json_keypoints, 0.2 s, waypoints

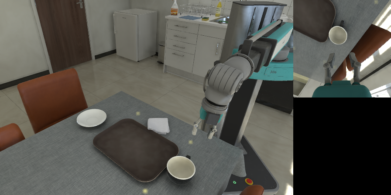R 499 -477 235, -4 -13 -99, 26 95 -14, 36. Camera 951 -692 655, -85 7 -53, 7 100 1
{"arm": {"points": [503.9, -461.0, 354.2, 492.1, -503.4, 239.1, 506.8, -450.1, 231.5]}}

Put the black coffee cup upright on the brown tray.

{"arm": {"points": [504.0, -460.6, 326.0, 492.1, -503.4, 211.1, 506.8, -450.1, 203.2]}}
